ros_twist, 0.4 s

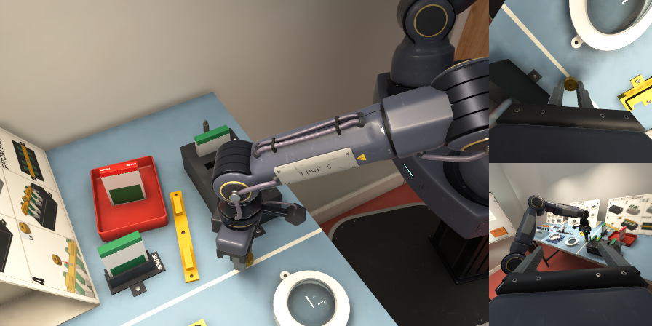R 223 -140 1185, 55 82 -15, 81 -57 -13, 110. L 580 219 883, 0 0 -100, 50 87 0, 24. Camera 653 658 1603, -13 -67 -73, -97 22 -3

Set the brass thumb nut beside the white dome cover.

right_twist: {linear: {x: 0.000, y: 0.000, z: 0.000}, angular: {x: 0.00, y: 0.00, z: 0.00}}
right_gripper: {position: 0.110}
left_twist: {linear: {x: -0.001, y: -0.001, z: -0.041}, angular: {x: 0.00, y: 0.01, z: 0.00}}
left_gripper: {position: 0.000}
